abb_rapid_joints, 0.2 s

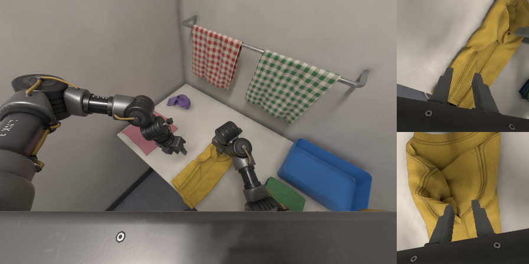R joints 10 -5 -16 100 -20 -109 -106, 460 -125 69, 7 -6 -100, -64 -77 0, 29. L joints 80 27 -108 114 -51 -17 -28, 424 81 146, 3 -35 -94, -31 -89 32, 32. Torso joints 855. Base. Head 0 56. Camera 121 0 759, 56 0 -83, 0 -100 0
T_ROB_R: MoveAbsJ [10.3,-4.9,-15.8,99.7,-19.6,-108.8,-105.7], vmax, fine, tool0;
T_ROB_R: g_MoveTo 29.0;
T_ROB_L: MoveAbsJ [79.6,26.6,-108.4,113.6,-50.9,-16.6,-28.4], vmax, fine, tool0;
T_ROB_L: g_MoveTo 32.0;
Set_torso [854.9];
Set_base [0.0,0.0,0.0];
Set_head [0.0,56.0];

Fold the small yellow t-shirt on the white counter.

T_ROB_R: MoveAbsJ [11.4,-4.4,-14.8,101.0,-19.9,-110.3,-106.6], vmax, fine, tool0;
